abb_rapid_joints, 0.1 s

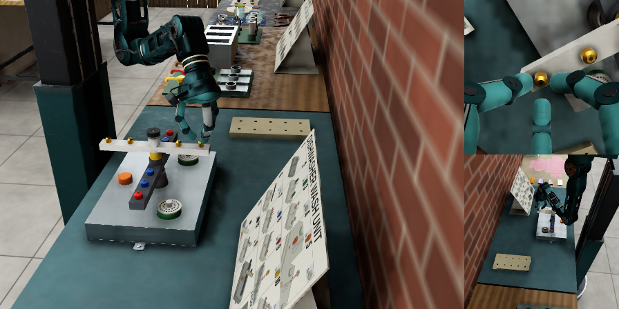R joints 39 -9 127 -11 -80 -165, 296 -202 995, 0 0 -100, -56 83 0, 20, tips 0 -18 152, 16 9 153, -16 9 152. Torso joints 840. Base. Camera 544 -1183 1504, -15 86 -49, 99 17 0
MoveAbsJ [39.0,-9.1,127.3,-11.1,-79.9,-164.8], vmax, fine, tool0;
g_MoveTo 20.2;
Set_thumb [0.0,-18.4,152.2];
Set_index [15.9,9.2,152.5];
Set_middle [-16.0,9.2,152.2];
Set_torso [839.8];
Set_base [0.0,0.0,0.0];

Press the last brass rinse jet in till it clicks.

g_MoveTo 11.1;
Set_thumb [0.0,-13.4,152.3];
Set_index [11.9,6.2,152.5];
Set_middle [-12.0,7.2,152.2];
